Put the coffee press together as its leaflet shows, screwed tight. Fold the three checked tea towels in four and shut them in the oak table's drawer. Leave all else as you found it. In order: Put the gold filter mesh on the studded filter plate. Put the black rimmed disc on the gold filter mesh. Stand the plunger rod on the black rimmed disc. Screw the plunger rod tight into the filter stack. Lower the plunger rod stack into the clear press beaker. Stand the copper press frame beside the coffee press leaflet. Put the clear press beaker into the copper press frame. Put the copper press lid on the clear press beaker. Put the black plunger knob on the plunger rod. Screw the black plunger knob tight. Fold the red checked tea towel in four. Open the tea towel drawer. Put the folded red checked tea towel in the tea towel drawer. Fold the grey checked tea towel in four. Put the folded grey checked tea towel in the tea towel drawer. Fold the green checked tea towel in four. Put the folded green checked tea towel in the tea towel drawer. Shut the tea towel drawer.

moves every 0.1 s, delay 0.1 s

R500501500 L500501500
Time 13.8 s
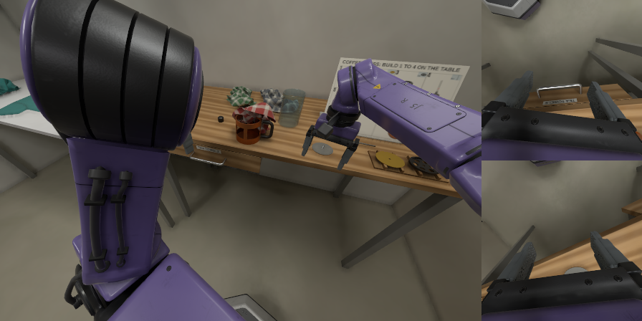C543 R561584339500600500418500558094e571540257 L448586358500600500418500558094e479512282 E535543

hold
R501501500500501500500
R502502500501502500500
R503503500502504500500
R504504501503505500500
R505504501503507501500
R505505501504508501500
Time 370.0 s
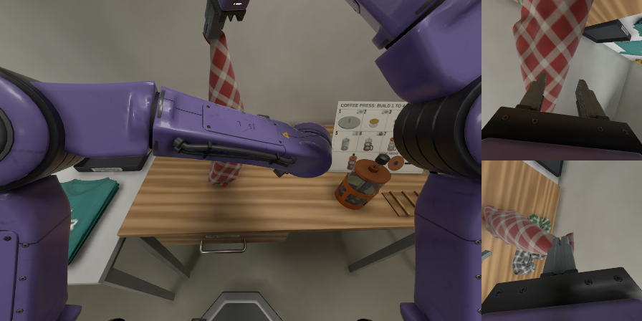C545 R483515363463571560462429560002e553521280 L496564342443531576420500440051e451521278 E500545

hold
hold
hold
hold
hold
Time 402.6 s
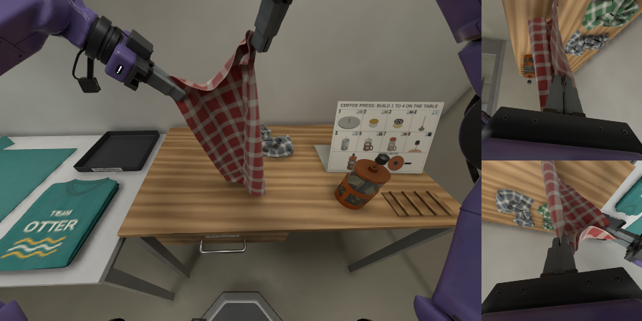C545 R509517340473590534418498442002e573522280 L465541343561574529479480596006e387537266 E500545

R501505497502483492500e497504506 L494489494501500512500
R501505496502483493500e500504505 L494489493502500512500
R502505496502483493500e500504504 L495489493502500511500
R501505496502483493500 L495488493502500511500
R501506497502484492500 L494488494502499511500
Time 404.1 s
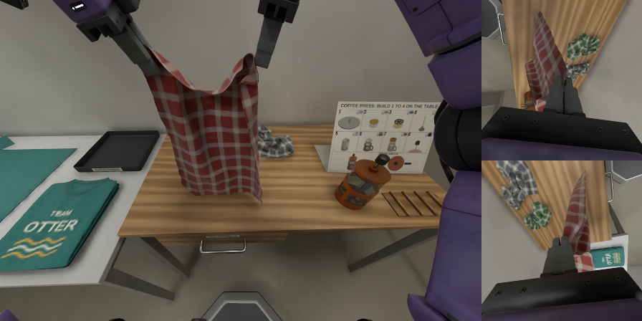C545 R510523337483595526483523404002e571525283 L458526336519592535493466594006e402520261 E500545

R501503497502489496500 L497492496501500507500
R500503498501490496500 L497494496501500506500
R500504500501492496500 L498496498501499505500
R499504500500494497500 L498497498501500505500
R500503499501496498500e501497497
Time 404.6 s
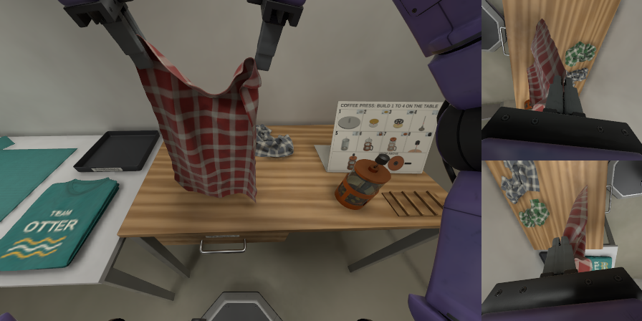C545 R510524336485596525500525403002e571525283 L457522334510593536496464593006e406518260 E500545

R500501498500497499500 L499498498501500502500
hold
R500501500500499500500
L500501501500500501500
hold
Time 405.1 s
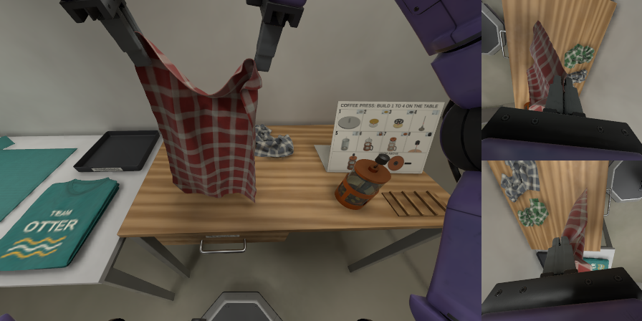C545 R510525336485596525503526403002e571524282 L456521334508593537497463593006e407517259 E500545

hold
hold
hold
hold
hold
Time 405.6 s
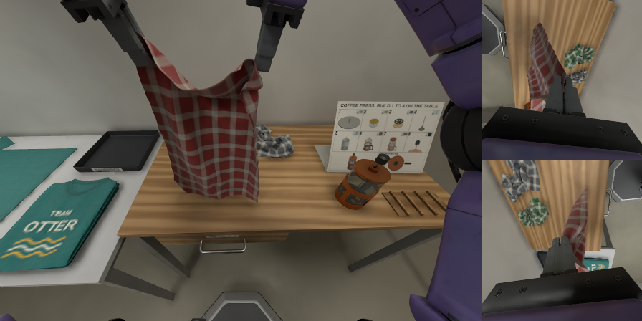C545 R510525336485596525503526403002e571524283 L456521334507593537497463593006e407517260 E500545

hold
hold
hold
L500501499
hold
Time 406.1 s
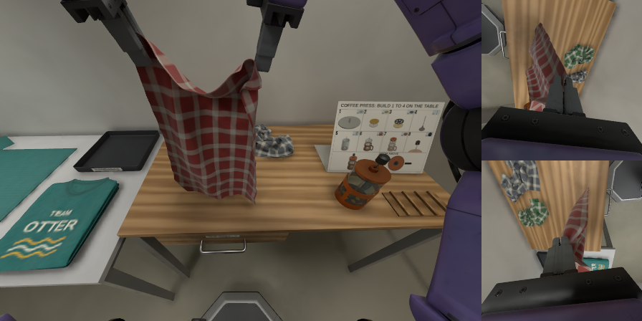C545 R510525336485596525503526403002e571524282 L456522334507593537497463593006e407517259 E500545

hold
hold
hold
hold
hold
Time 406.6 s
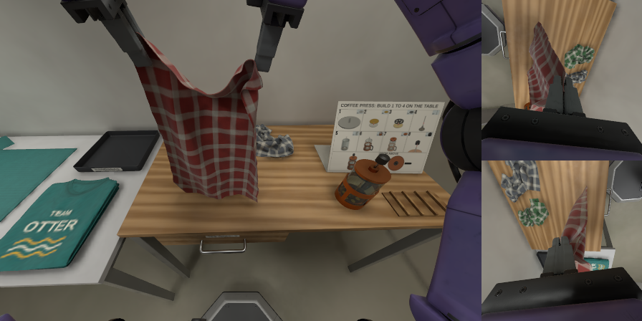C545 R510525336485596525503526403002e571524282 L456522334507593537497463593006e407517259 E500545

hold
hold
hold
hold
hold
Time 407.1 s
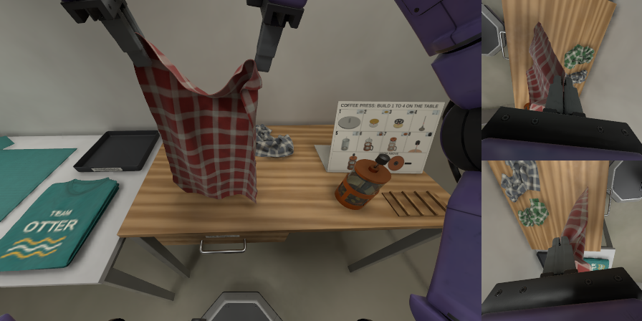C545 R510525336485596525503526403002e571524282 L456522334507593537497463593006e407517259 E500545

hold
hold
hold
hold
hold
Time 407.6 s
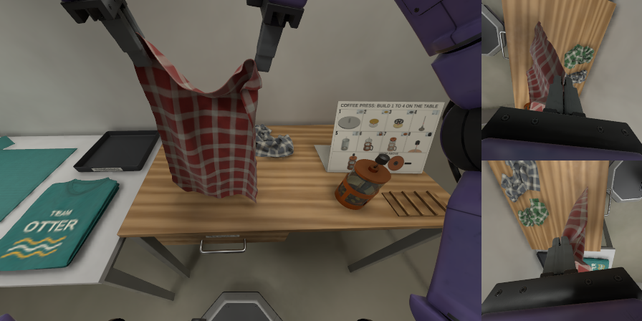C545 R510525336485596525503526403002e571524283 L456522334507593537497463593006e407517260 E500545

hold
hold
hold
hold
hold
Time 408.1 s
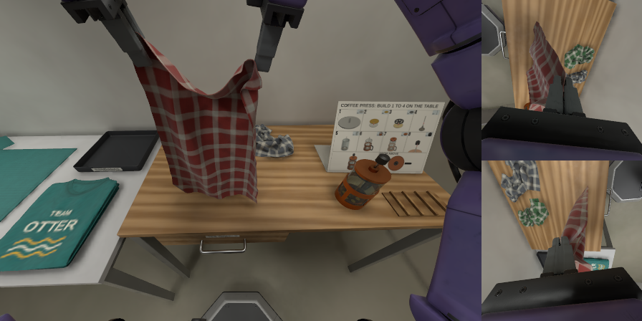C545 R510525336485596525503526403002e571524282 L456522334507593537497463593006e407517259 E500545

hold
hold
hold
hold
hold
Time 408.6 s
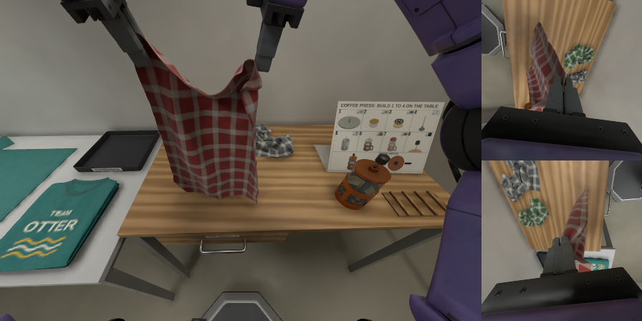C545 R510525336485596525503526403002e571524282 L456522334507593537497463593006e407517260 E500545

hold
hold
hold
hold
hold
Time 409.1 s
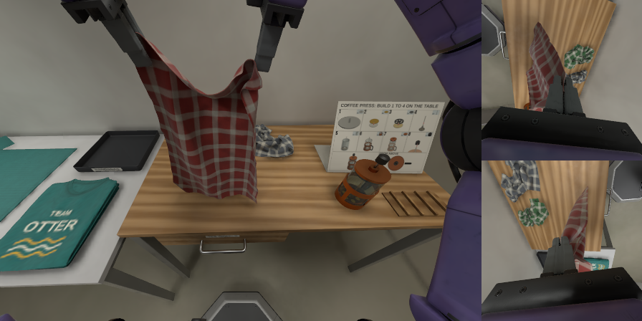C545 R510525336485596525503526403002e571524282 L456522334507593537497463593006e407517259 E500545

hold
hold
hold
hold
hold
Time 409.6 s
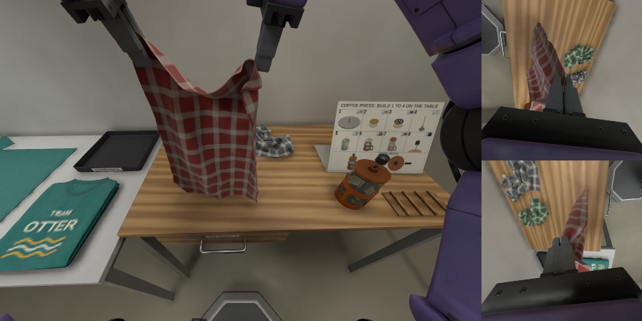C545 R510525336485596525503526403002e571524283 L456522334507593537497463593006e407517259 E500545

hold
hold
Le496501503
L500501500
Re507494502 Le492496502
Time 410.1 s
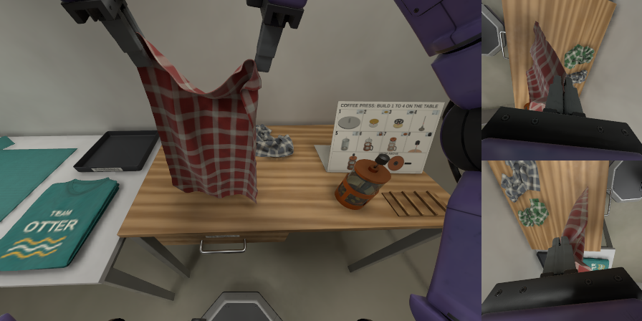C545 R510525336485596525503526403002e571524283 L456522334507593537497463593006e407517260 E500545

R500502500e509493504 L500502500e491492500
Re512490505 Le489489499
Re513490506 Le488488500
Re513489506 Le488487500
Re514488507 Le487485500
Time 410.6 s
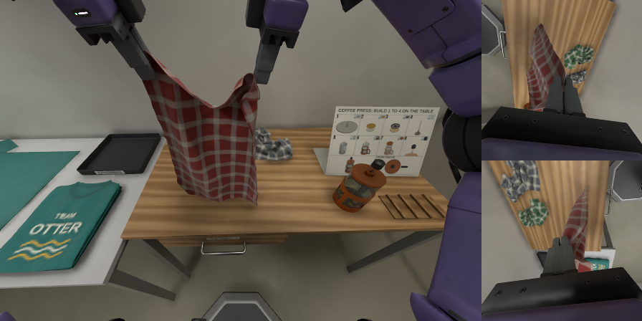C545 R510531336485596525503526403002e575527284 L456528334507593537497463593006e403520260 E500545

Re514488507 Le487484500
Re513487507 Le487483500
Re513487507 Le488483500
Re512487507 Le488483501
Re512487507 Le488483501
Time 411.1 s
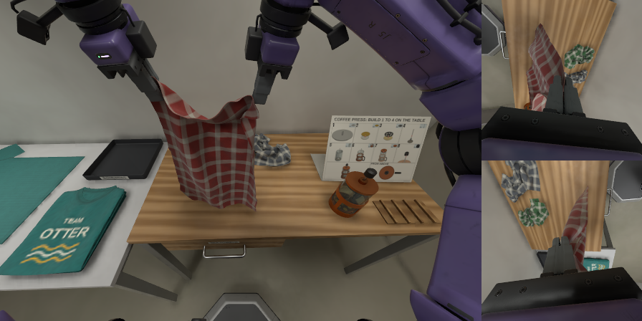C545 R510542336485596525503526403002e581533287 L456539334507593537497463593006e398524260 E500545

Re511487506 Le489483501
Re510487506 Le490483501
Re509487505 Le491484501
Re508488505 L500500500e491486501
R500500499e506490504 Le493487501
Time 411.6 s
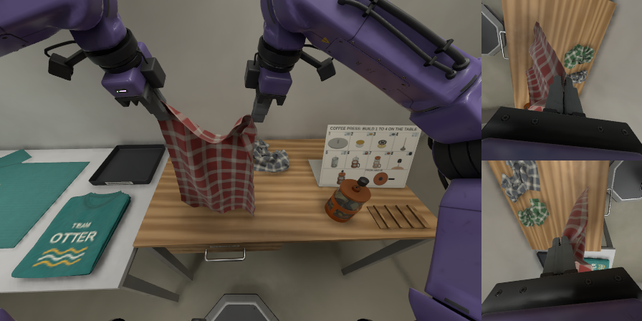C545 R510553336485596525503526403002e586538289 L456550334507593537497463593006e393528261 E500545

Re505492503 Le494490501
Re504493502 Le496492501
R500500500
Re501496501 L500500500e498496500
hold
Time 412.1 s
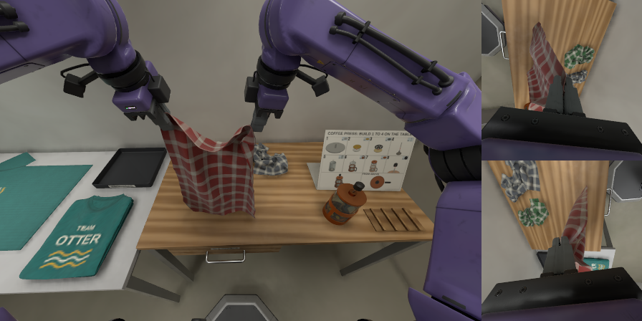C545 R510559336485596525503526403002e588541291 L456556334507593537497463593006e391529261 E500545

hold
hold
hold
hold
R499501498 L498500498500500499500
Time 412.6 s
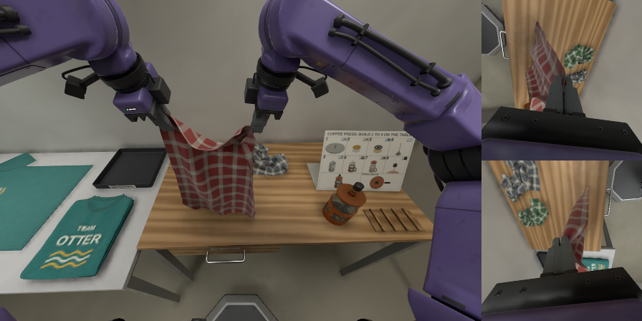C545 R510560336485596525503526403002e588541291 L456557334507593537497463593006e391529262 E500545

R496501496 L495501496
R492501492 L489501492
R487500488499499501500 L484501488501501499500
R483500484 L479500484501501498500e479517488
R481500480498499502500 L475501481501501498500e475525489
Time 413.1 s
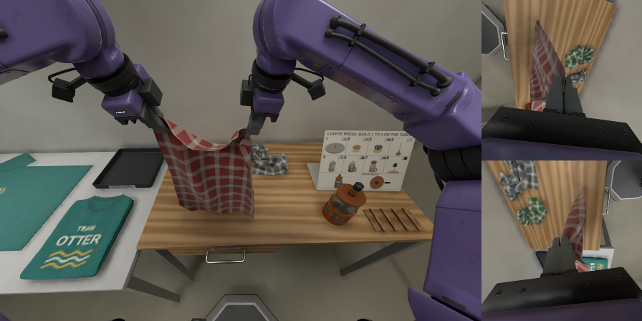C545 R507560333485596525503525403002e587540291 L453557331509592537497463593006e388531259 E500545

R479501478 L472501478500501497500e473531490
R477501477498500502500 L470501477500501497500e474532487
R476501477498499502500 L469501477501501497500e477532485
R476501477498499503500 L469501477501501498500e479532484
R476501476498499503500 L469501476501501498500e481532483
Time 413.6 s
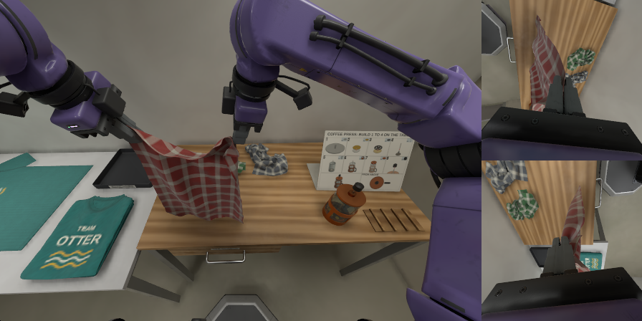C545 R498560324482596522503523403002e584538291 L440557322514591539497461592006e377544253 E500545

R477501476 L470501476500501498500e483532484
R477501476498499502500 L470501477500501498500e485532484
R477501476498499502500 L469501477500501498500
R476501477498499503500e486497501 L469501477501501497500
R476501477e485496501 L469501476501502497500
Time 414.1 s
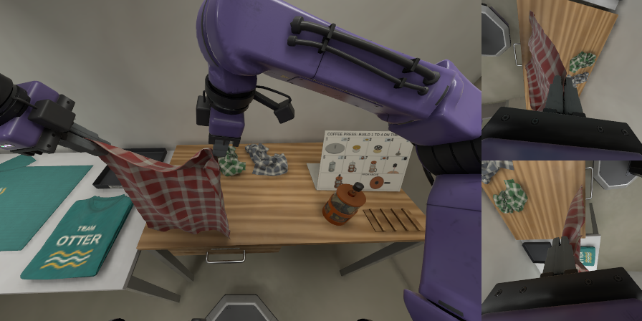C545 R487560313479596519503521402002e578535291 L427557312518590540497460592006e369558246 E500545

R476501477498499502500e484496501 L470501476
R477501476498499502500e484495499 L470500477500501498500
R478501477498500502500e485495499 L471501478500501498500
R479501479499500502500 L472501479501501498500
R482500481499500502500 L476500481501501498500
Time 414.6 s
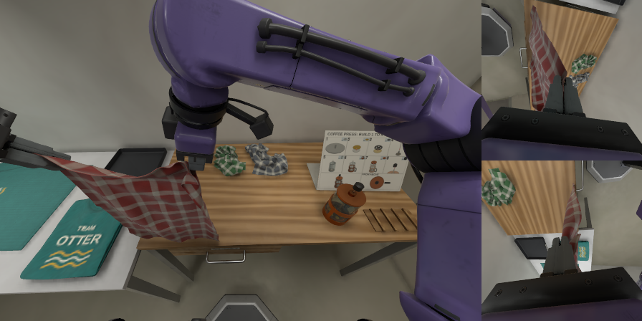C545 R477560304476596517503518402002e571533291 L414557302522588541497458591006e366571239 E500545

R484501484499499502500 L479500484
R489501488 L485500488500501499500
R493501493 L490501492e499505493
R497501497
hold
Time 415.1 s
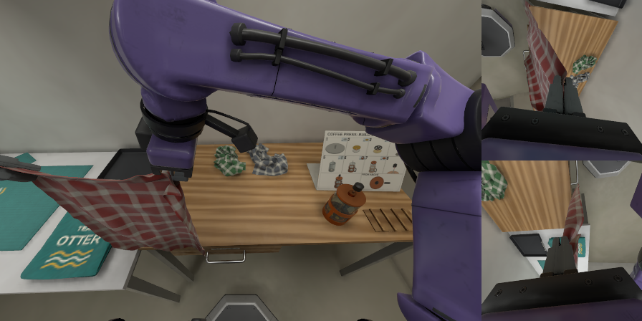C545 R471561298474595516504518402002e567531290 L406557296525587542497457590006e366579235 E500545

R500501499
hold
hold
hold
hold
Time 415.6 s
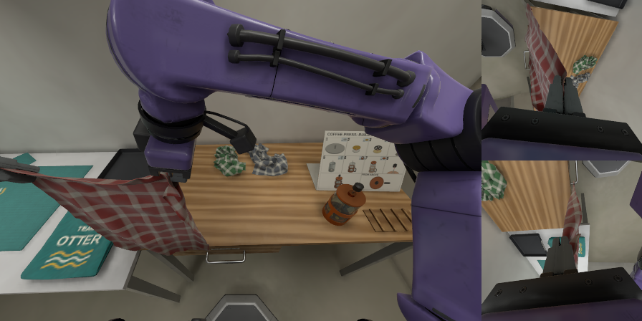C545 R471561298474595516504518402002e566531290 L406557296525587542497458591006e366579234 E500545

hold
hold
hold
hold
hold
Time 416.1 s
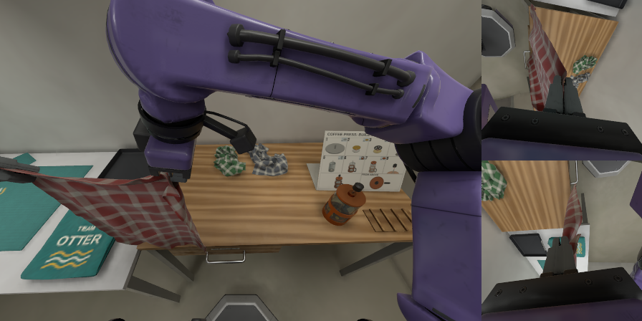C545 R471561298474595516504518402002e566531290 L406557296525587542497458591006e366579234 E500545

hold
hold
hold
hold
hold
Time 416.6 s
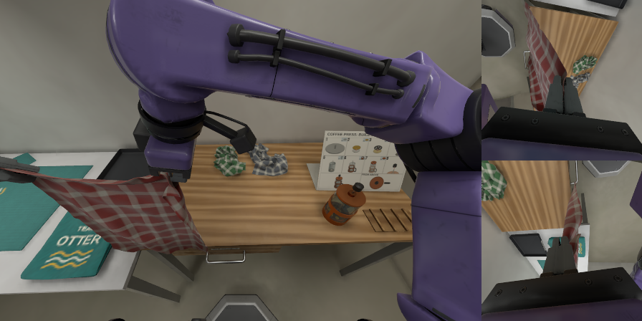C545 R471561298474595516504518402002e566531290 L406557296525587542497458591006e366579234 E500545

hold
hold
hold
hold
hold
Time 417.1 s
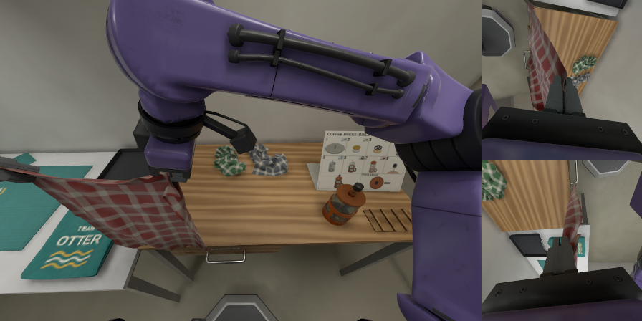C545 R471561298474595516504518402002e566531290 L406557296525587542497458591006e366579234 E500545

hold
hold
hold
hold
hold
hold
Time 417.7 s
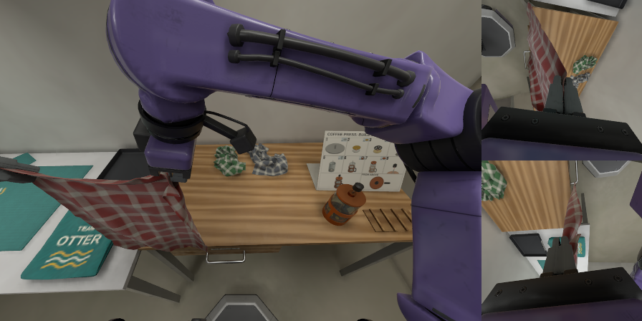C545 R471561298474595516504518402002e566531290 L406557296525587542497458591006e366579234 E500545

hold
hold
hold
hold
hold
hold
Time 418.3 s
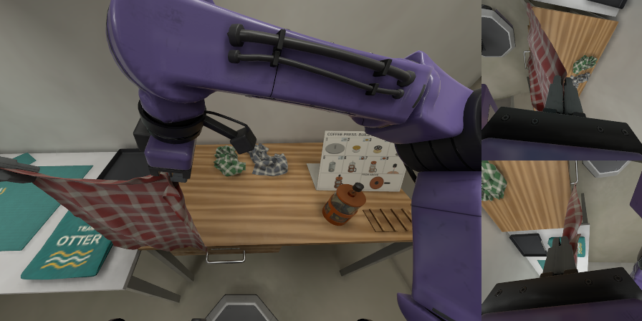C545 R471561298474595516504518402002e566531290 L406557296525587542497458591006e366579234 E500545

hold
hold
hold
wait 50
R500502498 L500502498
R500504496 L500504496
